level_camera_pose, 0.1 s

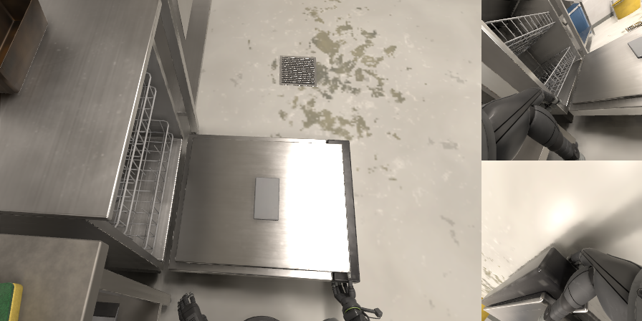R 386 1348 158, -5 -1 100, -2 100 1, 81, tips 13 -10 103, 18 90 104, 3 90 106, -11 90 102, -24 88 86. L -138 1177 39, 0 98 20, 57 16 -80, 81, tips 13 10 103, 18 -89 104, 3 -90 105, -11 -90 102, -24 -88 86. Camera 1484, 0 90 43, 100 0 0
R597837290495499600498600501081t500500500i500500500m500500500r500500500l500500500 L466794260500598520557516420081t500500500i500500500m500500500r500500500l500500500

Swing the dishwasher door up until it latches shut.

R597826290489486598498599514081i500499500m500501499r500501500 L465794260
